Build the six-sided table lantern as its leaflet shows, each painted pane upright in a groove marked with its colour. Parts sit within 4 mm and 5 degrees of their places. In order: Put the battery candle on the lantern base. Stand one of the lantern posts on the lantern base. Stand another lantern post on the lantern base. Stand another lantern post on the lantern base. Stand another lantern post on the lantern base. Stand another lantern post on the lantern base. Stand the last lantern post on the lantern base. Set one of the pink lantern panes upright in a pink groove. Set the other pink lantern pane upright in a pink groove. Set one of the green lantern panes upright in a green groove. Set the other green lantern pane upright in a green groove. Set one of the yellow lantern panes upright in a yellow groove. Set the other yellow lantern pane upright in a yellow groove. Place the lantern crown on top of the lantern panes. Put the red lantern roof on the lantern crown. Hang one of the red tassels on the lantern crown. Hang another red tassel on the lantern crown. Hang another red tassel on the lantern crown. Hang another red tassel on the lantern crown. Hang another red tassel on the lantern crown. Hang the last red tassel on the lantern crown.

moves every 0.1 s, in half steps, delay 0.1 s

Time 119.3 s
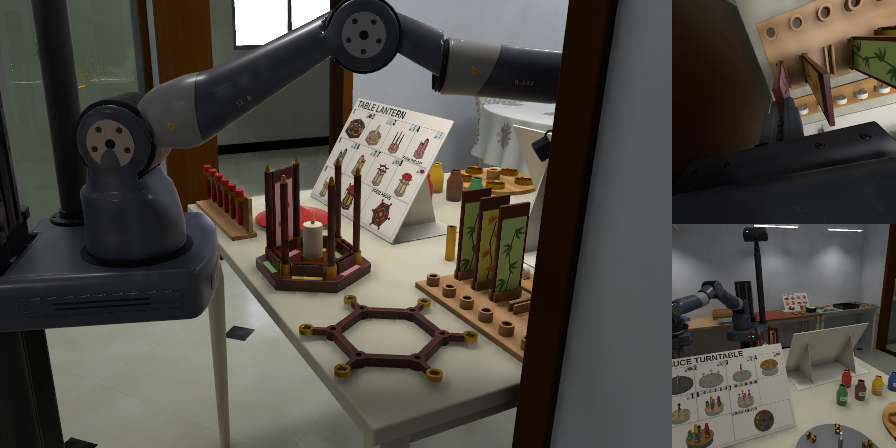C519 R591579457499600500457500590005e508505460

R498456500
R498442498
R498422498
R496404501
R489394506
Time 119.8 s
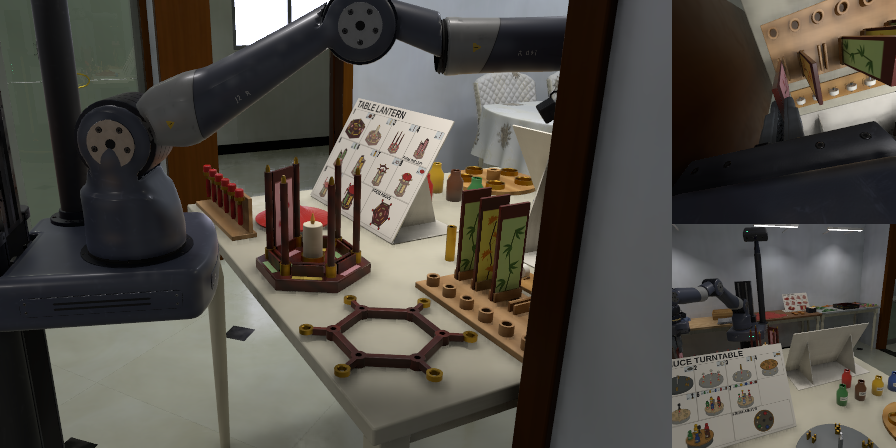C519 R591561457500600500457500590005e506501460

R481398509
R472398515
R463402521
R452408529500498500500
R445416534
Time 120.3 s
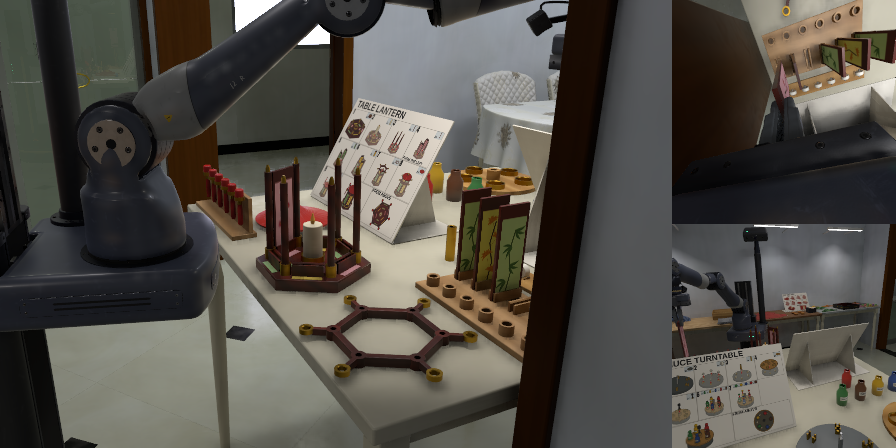C519 R585536461500600500457500590005e502494461

R436422540500496500500
R429432545500496502500
R423442549500494502500
R420450551500492500500
R416458552502492500500
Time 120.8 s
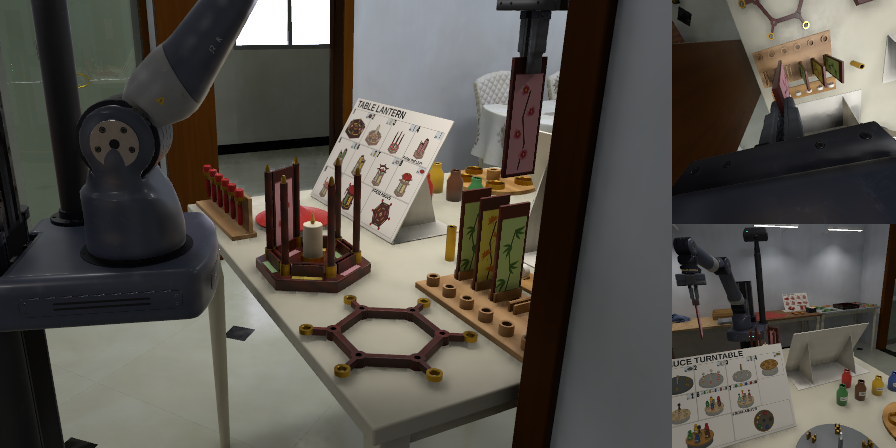C519 R564517474500600499452501588005e481469468

R414466554502490500500
R413474557500488502500
R411480557500486502500
R411488557500484500500
R411494557500482500500
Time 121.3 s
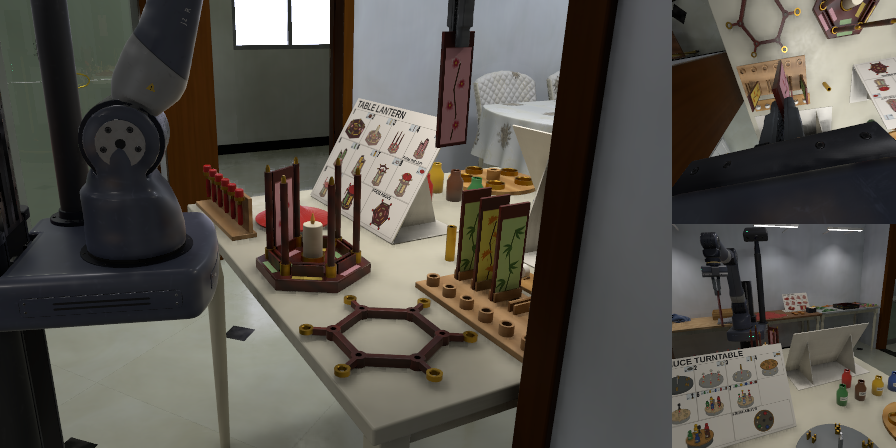C519 R543511488500600500443500582005e463458471

R411500557500482502500
R413508557502480502500
R411516557502478502500
R412522555500476500500
R420532551500476500500
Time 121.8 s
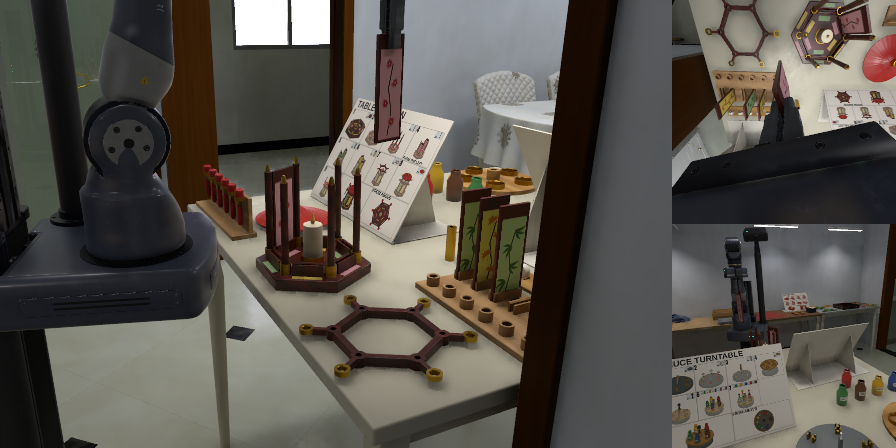C519 R517514506500600499427500568005e440451470

R427542546500478502500
R445546534500484502500
R464544523502488500500
R482534511
R492524503
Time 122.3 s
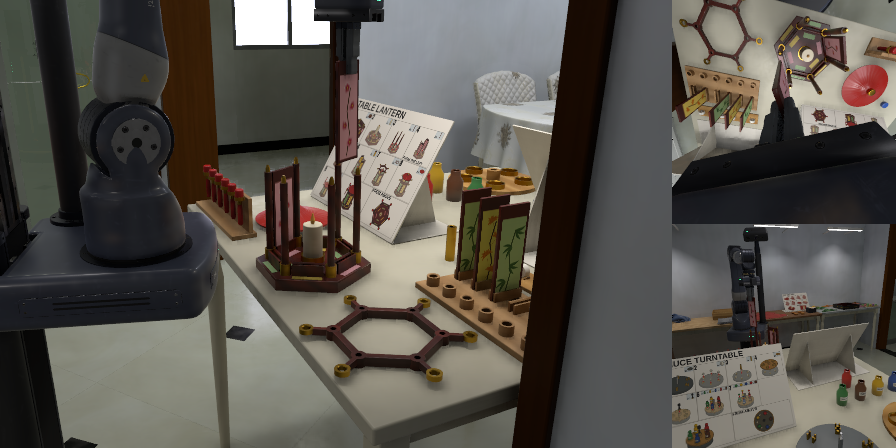C519 R504525514500600500418500557005e434450469

R498512500500498502500
hold
R500498498500500500500
hold
R500502498
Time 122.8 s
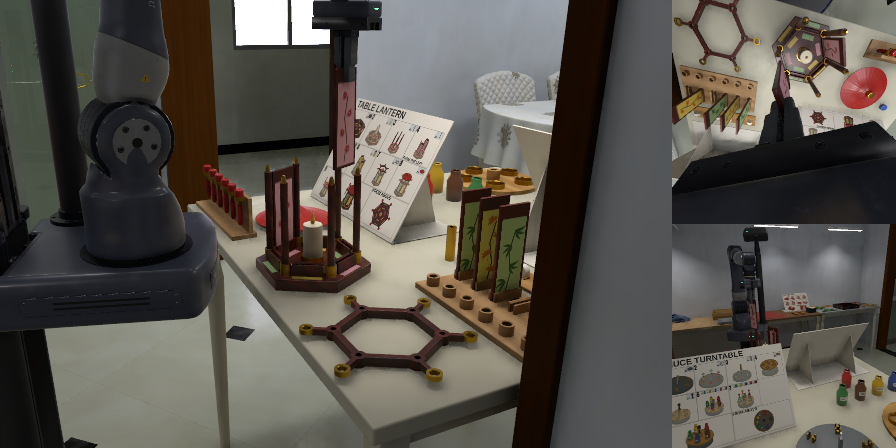C519 R503527515499600500418500557005e434450470

R502510498
R501524496
R502548498
R502568498
R500586498
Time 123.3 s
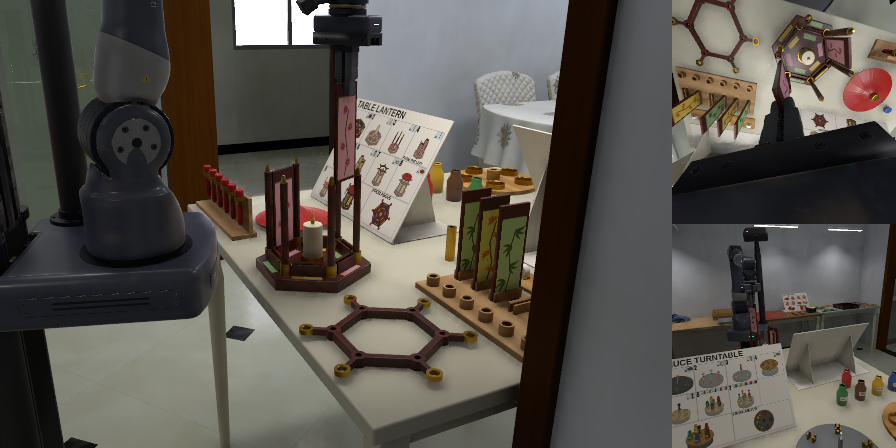C519 R504537514499600500418500557005e437451471

R500594498
R500598500
R500596500
R500580498
R500566498
